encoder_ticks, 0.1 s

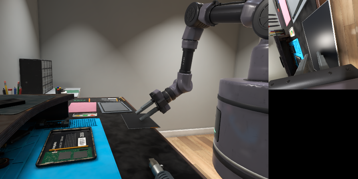R joints 40 69 102 73 64 -97, 508 -124 781, 60 56 -57, -41 -39 -82, 28. Torso joints 146. Camera 132 582 1017, 50 -85 -14, -86 -51 3
2505,2834,3207,2882,2777,948,28,146

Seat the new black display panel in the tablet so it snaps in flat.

2562,2849,3205,2821,2855,898,28,146
